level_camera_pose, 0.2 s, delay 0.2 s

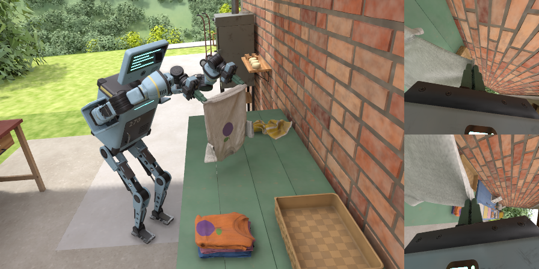R -35 493 1343, 60 47 -64, 32 -88 -34, 3. L 168 491 1548, 61 48 -63, 33 -88 -34, 3. Base. Camera 1717, -4 45 89, 100 9 0
R491623586560547436532412466003 L542623637561548437533412466003 B500500500

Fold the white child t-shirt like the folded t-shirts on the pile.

R504625582562546436532411467000 L555625634562547437533412467000
